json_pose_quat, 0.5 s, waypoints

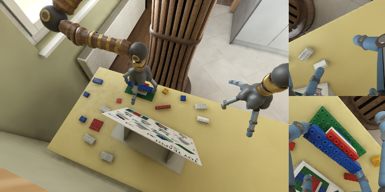R 381 -84 768, 0 1 -100, 1 100 1, 153, tips 0 -89 179, 116 0 177, 0 84 179, -122 0 175. L 358 450 827, 0 0 -100, -35 94 0, 106, tips 0 62 179, 146 0 158, 0 -63 179, -146 0 157. Base. Camera 785 94 1493, -43 -16 -89, -35 94 0
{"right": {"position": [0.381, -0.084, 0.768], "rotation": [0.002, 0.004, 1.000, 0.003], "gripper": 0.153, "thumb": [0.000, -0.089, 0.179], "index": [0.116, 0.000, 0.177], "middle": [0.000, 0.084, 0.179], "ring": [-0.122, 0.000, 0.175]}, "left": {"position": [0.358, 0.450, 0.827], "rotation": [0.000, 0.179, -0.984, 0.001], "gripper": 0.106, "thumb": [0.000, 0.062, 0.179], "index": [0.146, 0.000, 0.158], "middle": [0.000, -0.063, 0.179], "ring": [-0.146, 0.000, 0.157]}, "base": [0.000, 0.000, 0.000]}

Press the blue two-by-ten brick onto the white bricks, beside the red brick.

{"right": {"position": [0.382, -0.084, 0.774], "gripper": 0.162, "thumb": [0.000, -0.094, 0.179], "index": [0.120, 0.000, 0.175], "middle": [0.000, 0.090, 0.179], "ring": [-0.126, 0.000, 0.174]}, "left": {"gripper": 0.105, "thumb": [0.000, 0.063, 0.179], "ring": [-0.147, 0.000, 0.157]}}
